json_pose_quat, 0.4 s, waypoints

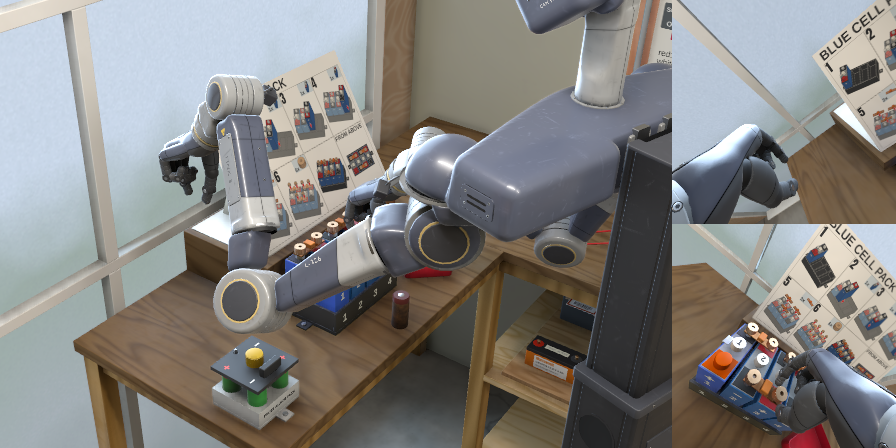R 490 13 149, 0 0 -100, 96 28 0, 12, tips 7 28 124, 24 64 125, 7 45 67, -10 42 59, -22 41 54. L 546 334 324, 0 0 -100, -97 -26 0, 14, tips 15 -26 125, 15 -67 125, 6 -44 74, -10 -40 66, -22 -39 59. Base. Camera -666 954 1085, 68 -51 -52, -60 -80 1
{"right": {"position": [0.490, 0.013, 0.149], "rotation": [0.000, -0.598, -0.801, 0.000], "gripper": 0.012, "thumb": [0.007, 0.028, 0.124], "index": [0.024, 0.064, 0.125], "middle": [0.007, 0.045, 0.067], "ring": [-0.010, 0.042, 0.059], "little": [-0.022, 0.041, 0.054]}, "left": {"position": [0.546, 0.334, 0.324], "rotation": [0.002, -0.794, 0.608, -0.001], "gripper": 0.014, "thumb": [0.015, -0.026, 0.125], "index": [0.015, -0.067, 0.125], "middle": [0.006, -0.044, 0.074], "ring": [-0.010, -0.040, 0.066], "little": [-0.022, -0.039, 0.059]}, "base": [0.000, 0.000, 0.000]}

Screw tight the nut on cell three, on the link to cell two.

{"right": {"position": [0.490, 0.014, 0.148], "gripper": 0.000, "thumb": [0.010, 0.045, 0.123], "index": [0.023, 0.046, 0.121], "middle": [0.007, 0.045, 0.069], "ring": [-0.010, 0.042, 0.060], "little": [-0.021, 0.041, 0.055]}, "left": {"position": [0.547, 0.334, 0.324], "thumb": [0.016, -0.026, 0.125], "little": [-0.021, -0.039, 0.059]}}
